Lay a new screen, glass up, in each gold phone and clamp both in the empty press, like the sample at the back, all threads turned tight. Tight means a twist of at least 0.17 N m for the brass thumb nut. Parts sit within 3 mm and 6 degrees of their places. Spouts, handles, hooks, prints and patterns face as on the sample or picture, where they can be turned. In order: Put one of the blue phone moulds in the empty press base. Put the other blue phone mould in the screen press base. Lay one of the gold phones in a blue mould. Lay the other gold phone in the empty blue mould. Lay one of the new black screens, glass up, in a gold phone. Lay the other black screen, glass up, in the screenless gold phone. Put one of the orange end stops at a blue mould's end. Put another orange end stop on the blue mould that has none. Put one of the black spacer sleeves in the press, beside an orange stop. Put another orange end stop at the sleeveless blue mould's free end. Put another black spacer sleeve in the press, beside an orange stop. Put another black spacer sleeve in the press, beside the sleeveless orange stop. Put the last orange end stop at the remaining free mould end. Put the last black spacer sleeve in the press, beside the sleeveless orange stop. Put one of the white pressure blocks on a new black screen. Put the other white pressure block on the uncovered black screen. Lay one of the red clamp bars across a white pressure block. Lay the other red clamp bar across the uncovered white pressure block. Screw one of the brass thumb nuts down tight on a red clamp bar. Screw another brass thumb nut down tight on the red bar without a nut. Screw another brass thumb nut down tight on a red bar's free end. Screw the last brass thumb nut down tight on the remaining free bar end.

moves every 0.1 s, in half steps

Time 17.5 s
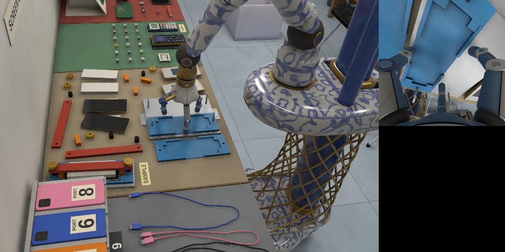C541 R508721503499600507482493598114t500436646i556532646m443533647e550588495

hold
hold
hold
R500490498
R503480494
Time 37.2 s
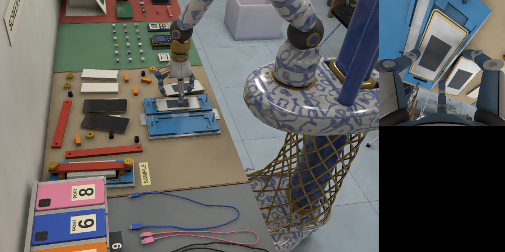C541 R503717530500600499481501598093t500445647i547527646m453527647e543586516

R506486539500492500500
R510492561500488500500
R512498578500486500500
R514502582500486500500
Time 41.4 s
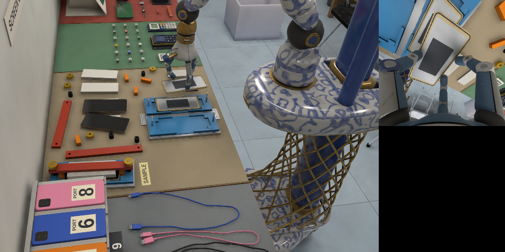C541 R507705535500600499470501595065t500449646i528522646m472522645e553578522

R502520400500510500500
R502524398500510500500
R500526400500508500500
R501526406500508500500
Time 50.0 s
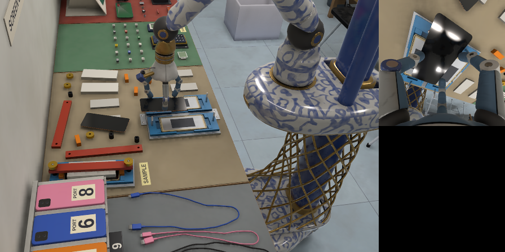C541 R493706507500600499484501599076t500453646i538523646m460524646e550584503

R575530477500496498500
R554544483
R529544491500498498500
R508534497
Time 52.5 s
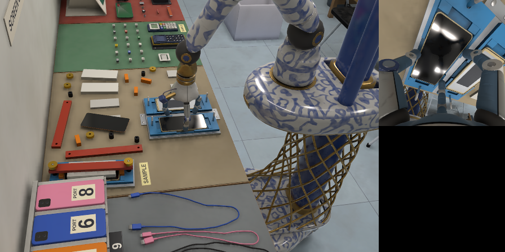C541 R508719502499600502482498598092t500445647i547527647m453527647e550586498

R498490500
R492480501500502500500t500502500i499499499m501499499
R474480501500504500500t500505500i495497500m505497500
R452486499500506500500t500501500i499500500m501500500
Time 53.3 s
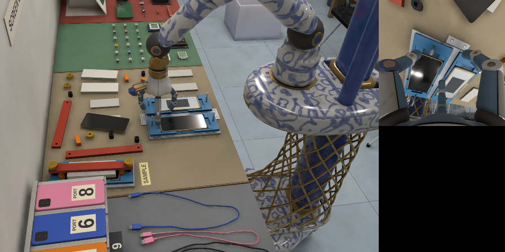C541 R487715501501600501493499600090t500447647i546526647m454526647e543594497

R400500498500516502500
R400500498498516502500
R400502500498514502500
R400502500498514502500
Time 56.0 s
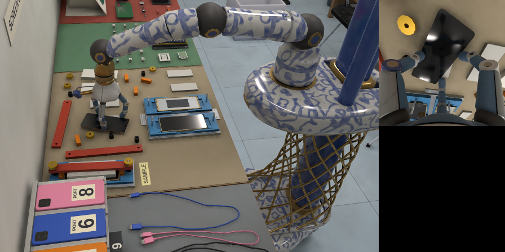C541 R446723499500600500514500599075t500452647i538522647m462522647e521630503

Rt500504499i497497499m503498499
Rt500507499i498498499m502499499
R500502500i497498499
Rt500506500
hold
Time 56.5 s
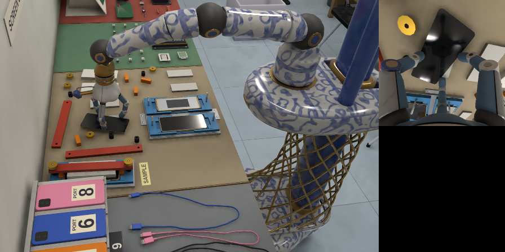C541 R446723499500600500514500599073t500453646i537523646m463523646e521630503

hold
R500490500
R502476502
R506458503
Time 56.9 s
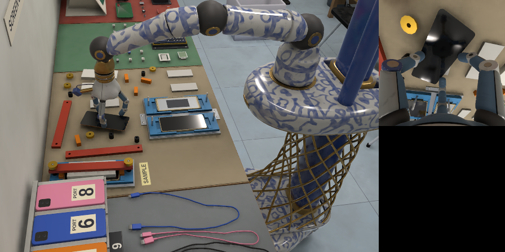C541 R446719499500600500514500599073t500453647i537523646m463523646e521629503

R513446507500498500500
R540450522500494500500
R571460537500488500500
R588474543500486500500
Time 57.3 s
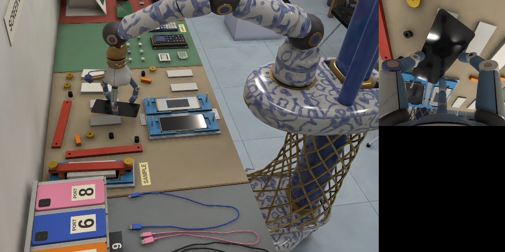C541 R457710505499600500508500600073t500453647i537523646m463523646e528612502

R592486545500486498500
R594490548500484498500
R594492548502484498500
R595492550502484498500
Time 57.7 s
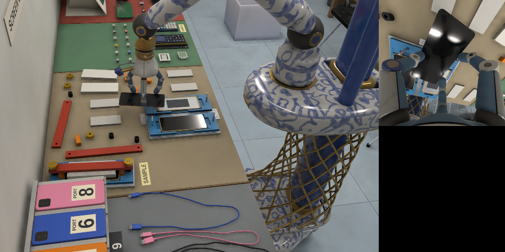C541 R475708515499600500498500600073t500453647i537523646m463523646e538595505

R594492548500484498500
R594492548500484498500
R592498547502486496500
R574520540502488498500
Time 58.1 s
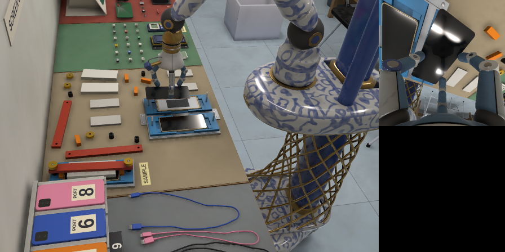C541 R497707526500600500485500599073t500453647i537523646m463523646e547583512

R553544530500490498500
R529546515500494498500
R510536505
R502520500
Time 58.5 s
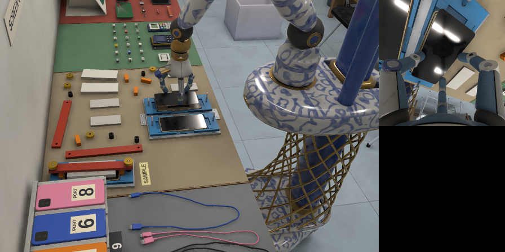C541 R503716529500600500481500598073t500453647i537523646m463523646e545585515

R500508500
hold
hold
hold
R504504496502500502500
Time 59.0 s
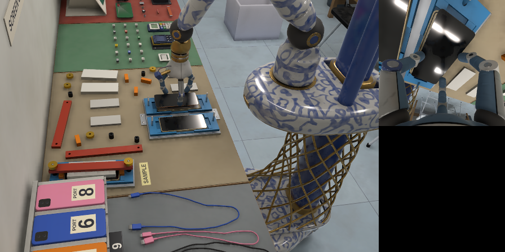C541 R503717529500600500481500598073t500453647i537523646m463523646e544585515

R507510493504498504500
R507510495
R504506496
R502504500
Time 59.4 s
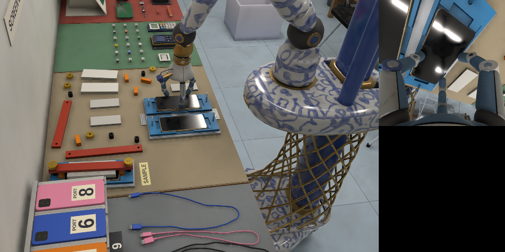C541 R504719528498600502480498598073t500453647i537523646m463523646e544586514

hold
R502500498
hold
R502500498
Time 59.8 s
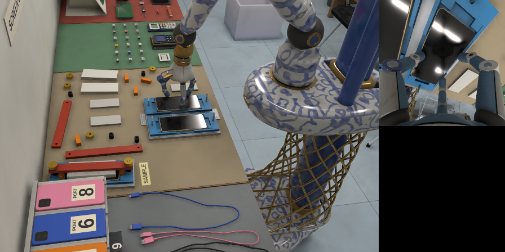C541 R504719528498600502480498598073t500453647i537523646m463523646e544586514

R502500500
R502500500t500502500i501498500m499499500
Rt500496500i507502501m493502501
Rt500492500i510504501m490504501
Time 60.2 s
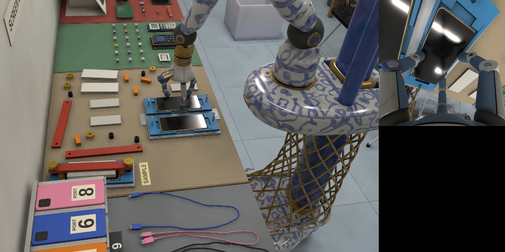C541 R504719528498600502480498598075t500453647i538523647m462523646e544586514

Rt500492500i510504500m490504500
hold
hold
Ri501500500
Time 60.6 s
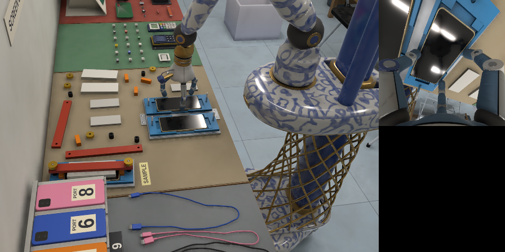C541 R504719528498600502480498598094t500445647i548527647m452527647e544586514

hold
hold
R494502499496500498500t500496500i503502500m497502500
R488504499492502495500
R492504499
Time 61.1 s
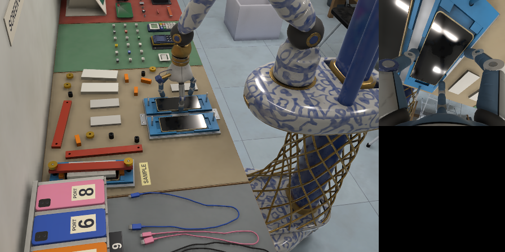C541 R503720528500600499481501598098t500443647i550528647m450528647e542587516

R498502500
hold
R500502500
Rt500507500i496498500m505497500
hold
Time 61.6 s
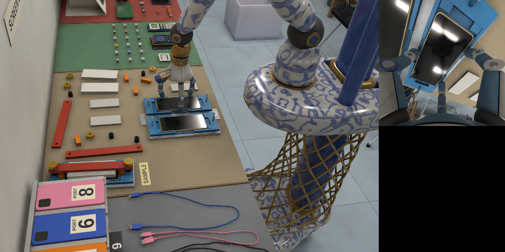C541 R503720528500600499481501598099t500443647i550529647m450529646e542587516

hold
Rt500502500i496497500m504498500
Ri496498500
hold
Rt500498499i499499500
Rt500502500i494497500m506496500
Rt500502500i495497500m505497500
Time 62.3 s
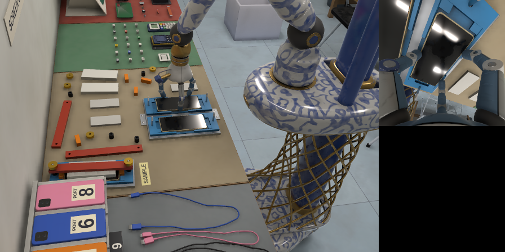C541 R503720528500600499481501598087t500448647i544526646m456526646e542587516

Rt500500501i499499500m502499500
Rt500496500i504502500m496502500
Ri505503501m495503501
Rt500496499i506503500m494503500
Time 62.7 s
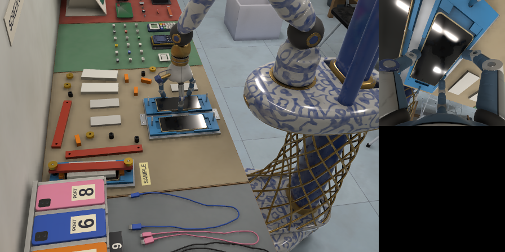C541 R503720528500600499481501598091t500445647i546527647m454527646e542587516

Ri505503500m495503500
Rt500499500i504502500m495502500
Ri503502500
Ri503501500
Ri502501500
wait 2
Rt500498500i503501500m496502500
hold
Rm496503500
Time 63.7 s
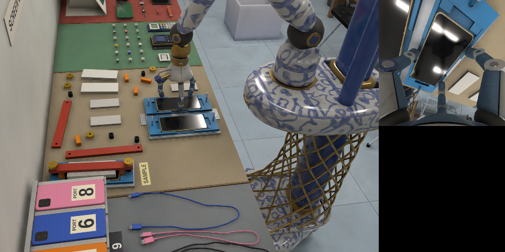C541 R503720528500600499481501598102t500442647i552529647m448529646e542587516

Rt500503500i498499500m502499500
Rt500506500i496498500m505498500
Rt500505500i495498500
Ri495498500m505497500
Ri495498500m505497500
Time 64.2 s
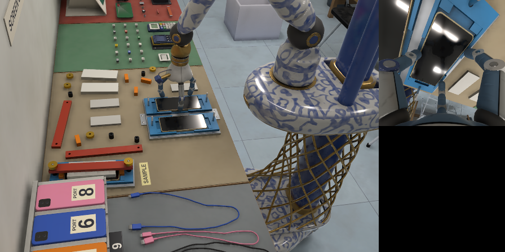C541 R503720528500600499481501598094t500447647i548528646m451528646e542587516

Ri495497500m505497500
Rt500501500
Rt500502500
Rt500501500i496498500m504498500
Rt500503500i494497500m506497500
Rm506497500
Rt500501500i498499500m502499500
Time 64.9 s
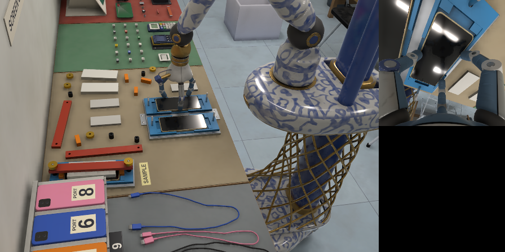C541 R503720528500600499481501598083t500449647i542525646m458525646e542587516

Rt500497500i503501500m497501500
Rt500495500i506503500m494503500
Rt500495500i507503500m493503500
Ri507503501m493503501
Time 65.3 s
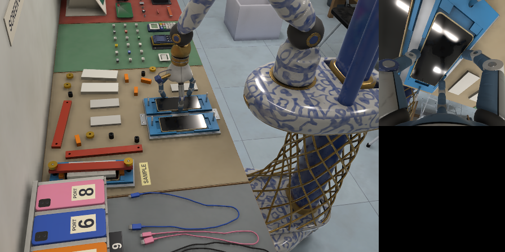C541 R503720528500600499481501598093t500444647i546527646m454527646e542587516

R500502500m495503501
Ri504502500m496502501
hold
hold
Ri499500500
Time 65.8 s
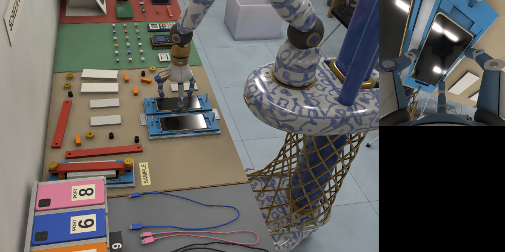C541 R503720528501600499481501598098t500444647i551529646m451528647e542587516

Ri498499500
R502502500498500500500
Ri498499500
hold
R500500500i498499500
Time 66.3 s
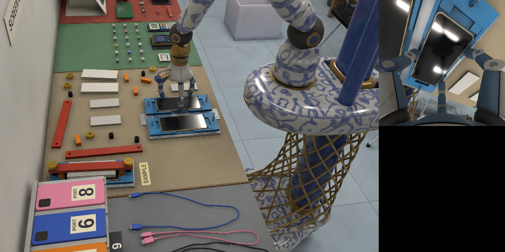C541 R503720528501600499481502598097t500444647i549529646m451528647e542587516

R500492500
R502484500500500500500m499501500
R506486497506500501500m501499499
R509494495512500503500m502499499
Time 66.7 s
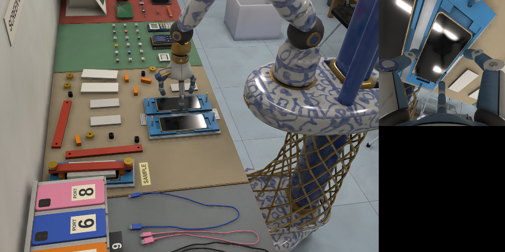C541 R504717528501600500481500598097t500444647i548528646m450529647e544586514

R507498495510500503500m502499500
Ri501500500
hold
hold
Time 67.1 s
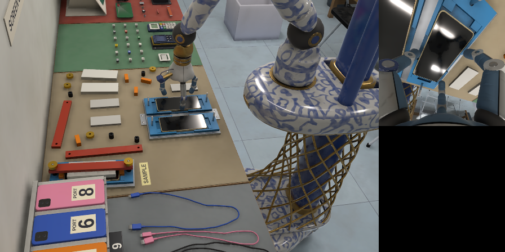C541 R504717527499600504481495598096t500444647i549528646m451528647e545585511

hold
hold
R500502500502500498500
R500506500
R500512500
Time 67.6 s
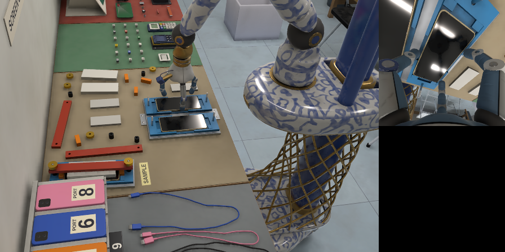C541 R504718527500600505481495598096t500444647i549528646m451528647e545586510

R500510500
R500508500
R500504504
R499500508
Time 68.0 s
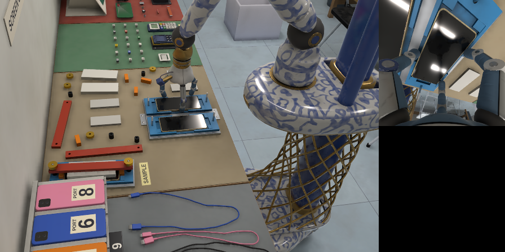C541 R504720528500600506481495598096t500444647i549528646m451528647e543587510

hold
R500498498
R500492496t500501500
R500488498
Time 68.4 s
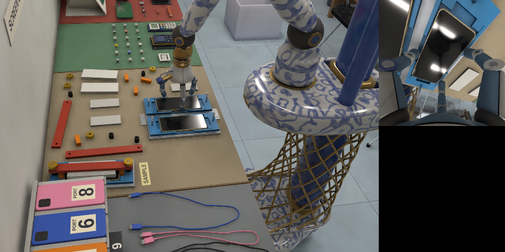C541 R504719528500600505481495598096t500444647i549528646m451528647e544587511

R500492500
R500496502
hold
hold
hold
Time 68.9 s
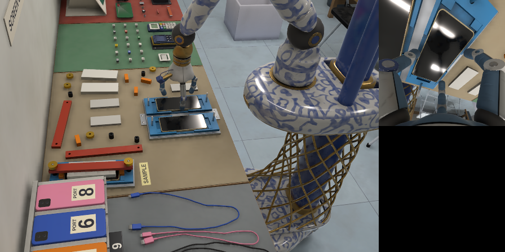C541 R504718528500600505481495598096t500444647i549528646m451528647e545586511

R496498502494500499500
R492496503488500499500t500498500i502502500m498501500
R494496501490500499500
R498498500494500499500
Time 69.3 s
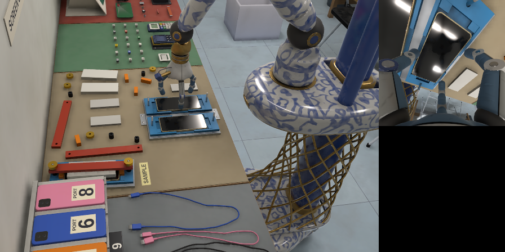C541 R503717528501600500481500598099t500443647i550529646m450529647e544586515

Rt500499500
Rt500499500
hold
hold
R500500502
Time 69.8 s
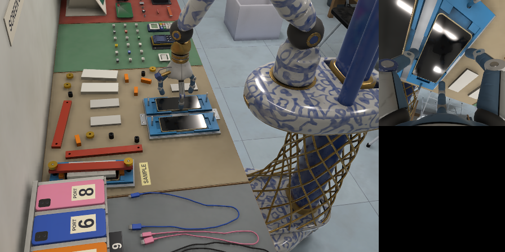C541 R503717528501600499481502598100t500442647i551529646m450529647e544586516

R500504502
R500508500
R500512500
R500512500
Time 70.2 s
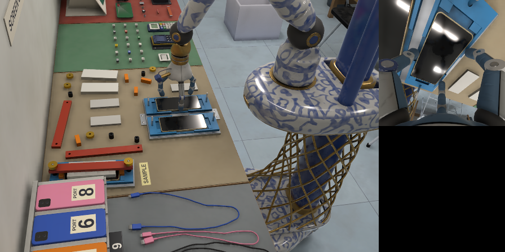C541 R503719528501600499481502598100t500442647i551529646m450529647e542587516

R500508500
R500504500
Rt500503500i497498500m502499500
Rt500505500i495497500m504498500
Rt500505500
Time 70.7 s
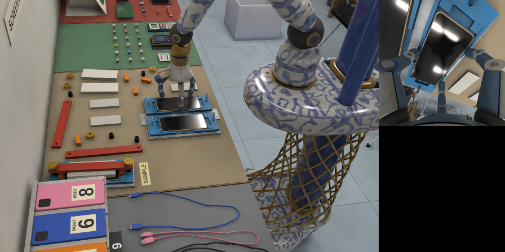C541 R503720528501600499481501598098t500444647i550529646m450529647e542587516

Ri495497500m505498500
Rm505498500
Rt500501500m505498500
Rt500502500m504498500
Rt500498500m501499500
Rt500502500i494497500m505497500
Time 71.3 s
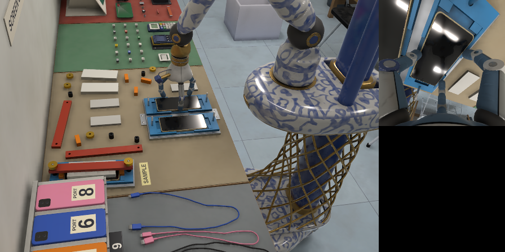C541 R503720528501600499481501598091t500447647i546527646m454527646e542587516

Rt500503500i493496500m506497500
hold
Rt500501500i501500501m500500501
Rt500498500i504502501m496502501
Rt500494500i508504501m493504501
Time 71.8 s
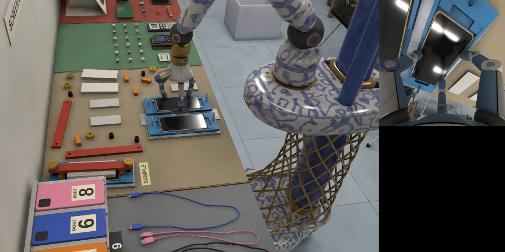C541 R503720528501600499481501598084t500448647i543525646m457525646e542587516

Rt500494500i509505500m492504500
R500504500t500497500i509504500m492504500
Ri507503500m493503500
Rm495502500
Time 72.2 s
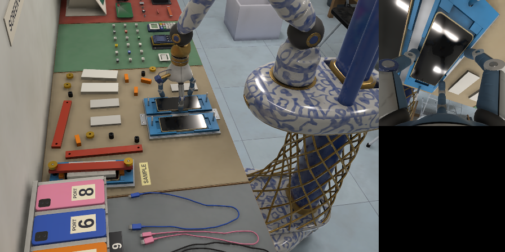C541 R503720528501600499481501598098t500443647i550529647m451529647e542587516

Ri503502500
Ri501501500
Rm499500500
Ri500501500
Ri499500500m500500499
R500500500500500500500m501500500
Ri498500500
Ri498499500m502499500
Ri497499500m502499500
Rt500498500i500500501m500500501
Rm499501500
R500502500t500498500i501500500
hold
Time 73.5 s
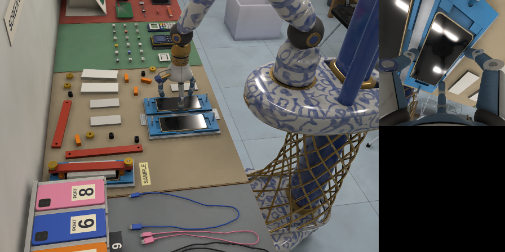C541 R503720528500600499481501598100t500442647i550529647m449529646e542587516

Ri501501500
Rt500502500i499499500m502499500
Rt500505500i496497500m505497500
hold
Ri496497500m505497500
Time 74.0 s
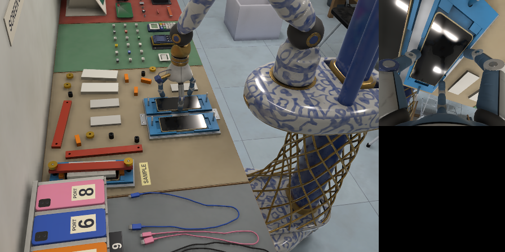C541 R503720528500600499481501598093t500446647i548527646m453527646e542587516

Rt500502500i496498500
hold
Rt500502500
Rt500499500m502499500
Rt500502500i494497500m506497500
Rt500503500m506496500
hold
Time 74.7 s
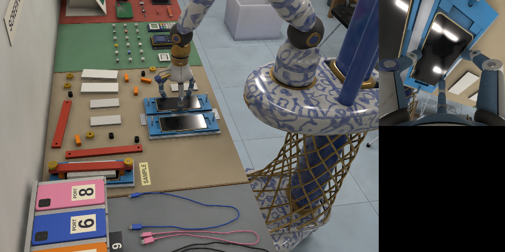C541 R503720528500600499481501598085t500448647i543525646m457525646e542587516

Rt500501500i498499500m502498500
Rt500498500i503501500m497501500
Rt500496500i506503500m494503500
Rt500496500i507504500m493504500
Rt500496500i506504501m493504501
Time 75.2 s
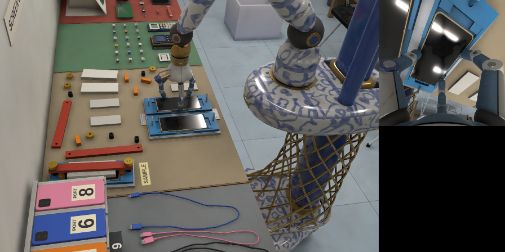C541 R503720528501600499481501598090t500446647i546526646m454526646e542587516

Rt500498500i505503501
Rm496502500
R500504500i503501500
Rm498501500
hold
Ri502501500
hold
R500500500500500500500m500500501
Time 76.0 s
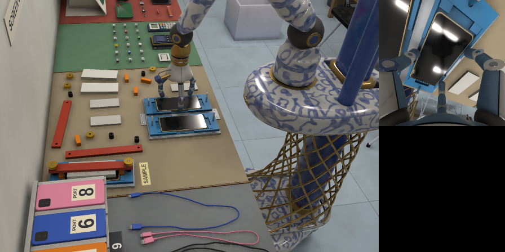C541 R503720528500600499481501598098t500444647i550529647m450529646e542587516

hold
Ri499500500m501499500
Ri498499500
Rt500498500i501500500m499500500
Ri501500500
R500502498498500500500m499501500
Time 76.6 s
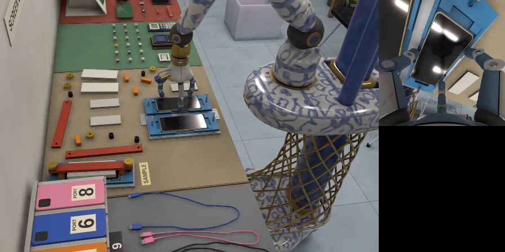C541 R503720528501600499481501598100t500442647i551529647m450529647e542587515

hold
hold
R500504500t500504500i497498500m502498500
Rt500505500i496497500m504497500
hold
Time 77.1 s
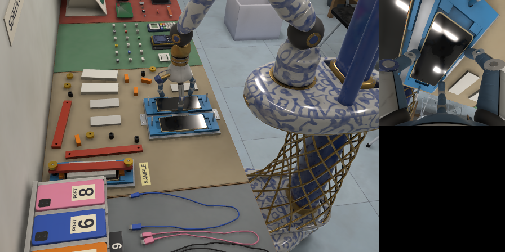C541 R503720528501600499481501598097t500446647i550528646m450529646e542587516

Ri495498500
Ri495498500m505497500
Rt500501500i495498500
Rt500502500m505497500
hold
Ri496497500m505498500
Rt500503500i494496500m506497500
hold
